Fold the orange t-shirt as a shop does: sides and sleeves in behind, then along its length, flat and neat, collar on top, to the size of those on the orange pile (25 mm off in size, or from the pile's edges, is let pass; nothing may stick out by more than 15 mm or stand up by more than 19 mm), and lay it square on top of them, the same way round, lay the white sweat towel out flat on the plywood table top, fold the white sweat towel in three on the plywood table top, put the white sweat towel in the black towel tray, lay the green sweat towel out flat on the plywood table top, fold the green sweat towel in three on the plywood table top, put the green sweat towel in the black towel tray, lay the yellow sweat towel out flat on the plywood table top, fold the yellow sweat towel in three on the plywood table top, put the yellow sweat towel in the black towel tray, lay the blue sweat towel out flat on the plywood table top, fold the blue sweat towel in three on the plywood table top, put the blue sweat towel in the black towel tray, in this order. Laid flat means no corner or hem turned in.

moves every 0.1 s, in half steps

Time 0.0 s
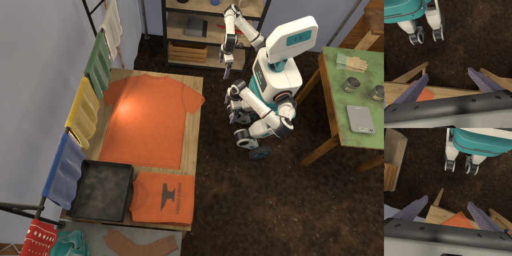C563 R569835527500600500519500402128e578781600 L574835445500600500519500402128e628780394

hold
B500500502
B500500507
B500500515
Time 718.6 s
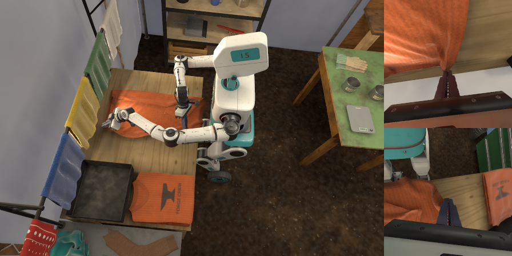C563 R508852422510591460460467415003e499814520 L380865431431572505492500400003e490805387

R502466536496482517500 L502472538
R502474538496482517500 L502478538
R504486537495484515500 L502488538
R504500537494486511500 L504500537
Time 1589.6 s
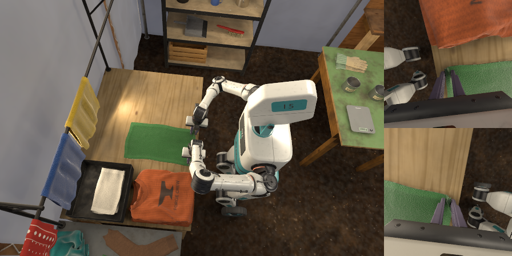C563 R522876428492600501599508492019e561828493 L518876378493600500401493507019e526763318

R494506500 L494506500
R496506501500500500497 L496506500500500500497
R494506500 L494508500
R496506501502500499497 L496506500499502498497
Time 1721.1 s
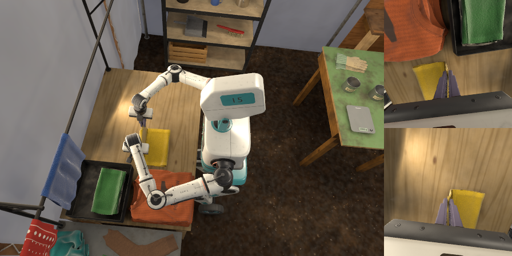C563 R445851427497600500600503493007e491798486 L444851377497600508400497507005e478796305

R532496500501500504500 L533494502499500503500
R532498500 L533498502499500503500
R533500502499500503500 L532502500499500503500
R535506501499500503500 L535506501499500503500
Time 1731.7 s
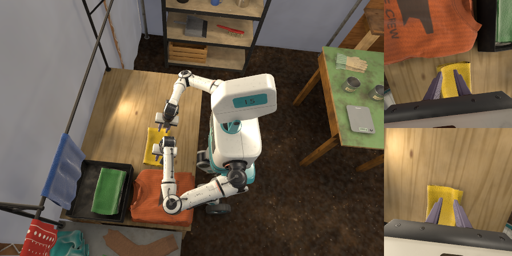C563 R474860423480598501598521496035e507816492 L473860375479598501402479505036e496800300

R493500516501504502500 L485500517500504500500 B493500507
R498500512500504500500 L490500513500504500500 B497501503
R500500511500504500500 L496500510
R502500510 L499500509500502500500
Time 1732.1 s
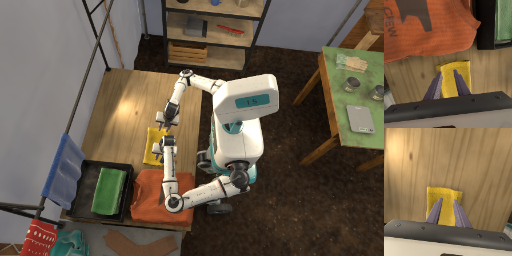C563 R474860424479598501598521494035e509816493 L473860377480598501402479506036e498800302

R503500507 L500500506500502500500
L500500504
R500500500500502500500
hold
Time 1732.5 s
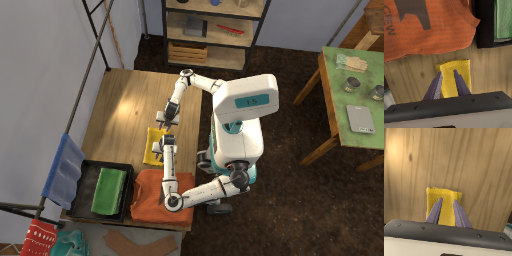C563 R475860425479598502597521493035e509815493 L473860378480598501402479507036e498800303

hold
hold
L500500500
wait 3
R506504498500500500504 L505504502500500500503
R511510496499500498507 L512510504499500498505
R515516494 L517516504
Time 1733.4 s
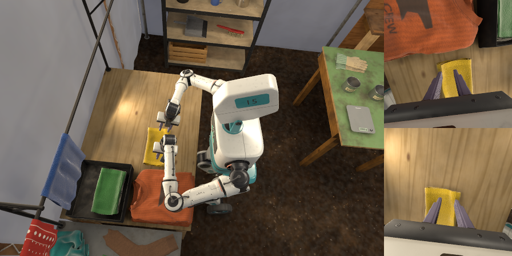C563 R476861425480598501598520493042e510816493 L475861378480598501402480507038e498800303

R517518493500500496505 L517518504501500497509
R517518493 L515520505500502496500
R515520494500500496504 L512520504500500496505
R511524496 L510522504
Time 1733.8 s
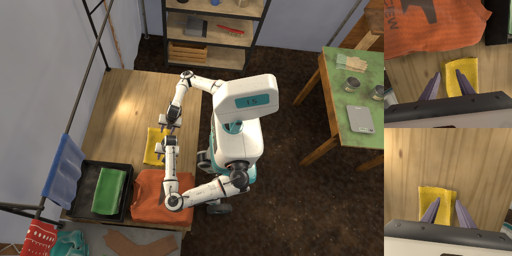C563 R479865424482598502598518493050e510818493 L477865379483598501402483507050e498803304

R507526495499500496500 L509524505499500498500
R504526494 L506526504
R501524497 L501526502
R499522498 L498524501
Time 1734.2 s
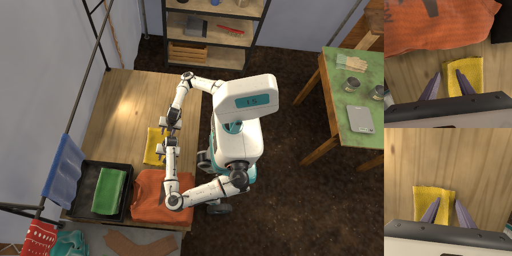C563 R480871423484599501598516492050e512821492 L479871380483599501402483507050e499806305

R499522498 L500522500
R499520498 L500520500
R502516499 L500516500
R500508500 L500508500
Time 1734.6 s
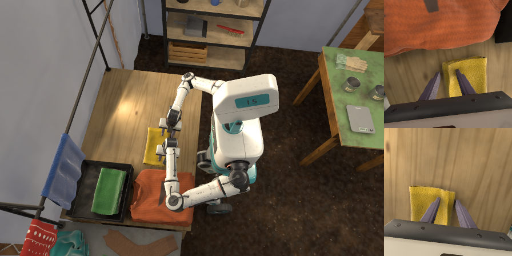C563 R480875422484599501598516492050e513822492 L479875380483599501402483507050e499808305

R500504500
hold
hold
R500502500499500498496 L500504500501500497496
L498504501
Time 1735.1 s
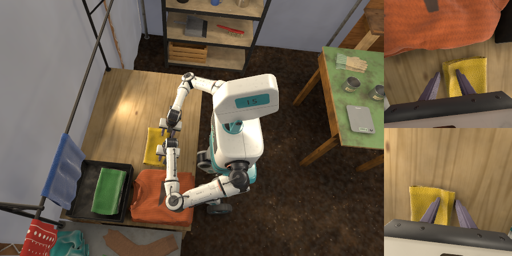C563 R480875422484599501598516492050e513822492 L479875380484599501402484507050e499808304

R498504501500500500500 L496504501500502500500
R494504500501500504500 L494504500499502503496
R494502500502498506496 L491504499500500506500
R490502502500500506500 L491504499500500506496
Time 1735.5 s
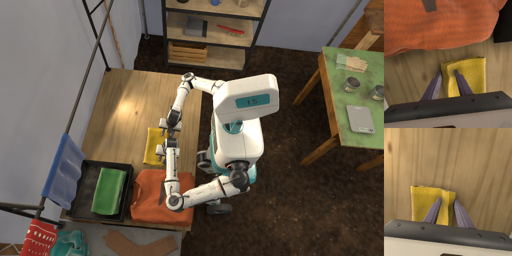C563 R479875422481598502598519493042e513822492 L478875380482598501402482508042e499808304

R490502502500500506496 L489504500501500508500
R490504502501500508500 L490504502501500508496
R491502499499500509496 L487504501501500508500
R489504500499500509500 L492504501501500508496
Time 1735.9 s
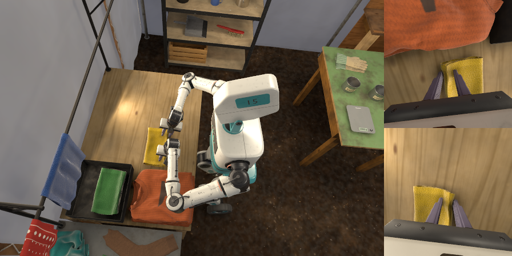C563 R478875422476597502597524493034e513823493 L476875380477597502403476508035e499808304

R492504501502500510496 L489504500502500510500
R489504500500500511500 L492504501502500510496
R492504501500500511496 L489506500501500513500
R489504500501502513500 L492506501501500513496
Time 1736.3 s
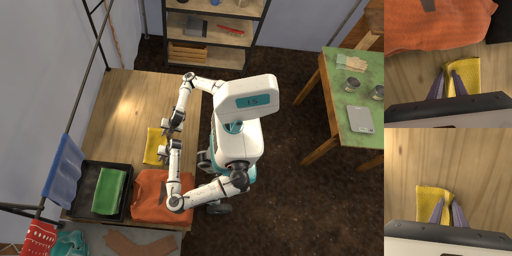C563 R477875422469595502595531494026e514823493 L475875380469595503405469508027e500808303

R492504501501500513496 L490506502501500513500
R490506502501500513500e512514502 L492506501503500512496
R494504502501500513496e514518498 L492506501503500512500
R492506501502502510500 L494506500502500510496
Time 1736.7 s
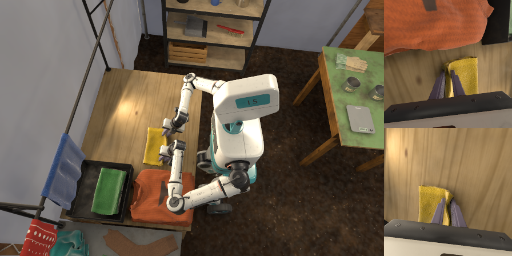C563 R476874423460592503592540494019e516825494 L475874380461592503408461507020e500809303

R494504500500502504496
R494506500499500503500 L496506500501500502496
R496504501500500500496
L496504500500500500496
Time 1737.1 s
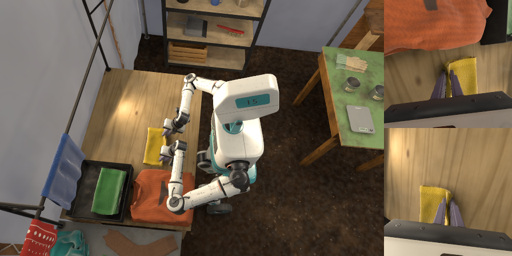C563 R476875422458591503591542493013e517826493 L474875380459591504409458507014e500809303

R496502501500500500497
hold
R498502501500500500497 L496504500
L496504500500500500497
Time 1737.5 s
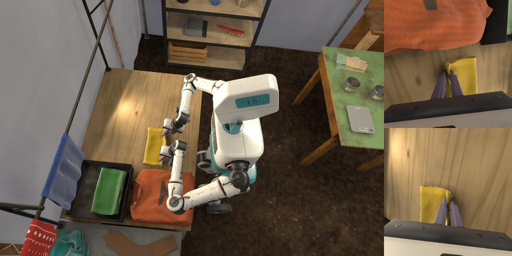C563 R476875422458591503591542493010e517826494 L474875380459591503409459507013e500809303

R498494501500498500500 L494496500501498502506
R494484502501498502500 L491484499500496504500
R492472501501496504497 L491472499500496504506
R492466501501496504500 L491466499499496503500
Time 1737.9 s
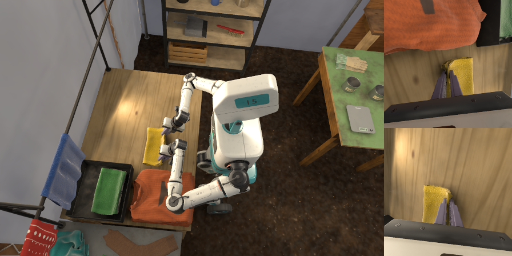C563 R474870423457590502590543496009e516825494 L472871380457590502410457505012e500808303

R490464502499496503500 L490464502499496503506
R489462500499498503500 L487462501500498504500e491474506
R487460501500498504500 L487460501500500504500
R487458499500500504500 L485458500500500504500
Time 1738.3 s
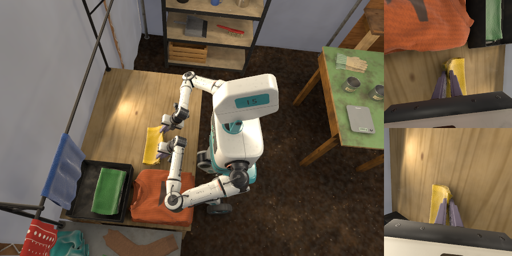C563 R472862423454589501589546496009e514822494 L470862380454589502411454504012e498803304

R486456502498500505500 L485456500500500504500
R483452500498500505500 L482452499500500504500
R483452500500500504500 L481452501500502504500
R482450499498498505500 L478450500500502504500
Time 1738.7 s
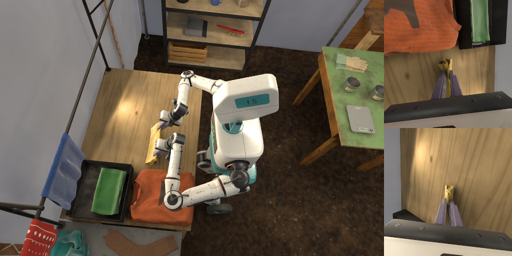C563 R469852423452588500588548496009e511818493 L466852380452588502413452505012e497798304

R480450499498498505500 L480450499500500504500
R481450501499500507500 L480448499500500506500
R482450499499500507500 L480448499
R482448499498500505500 L480448499500500506500
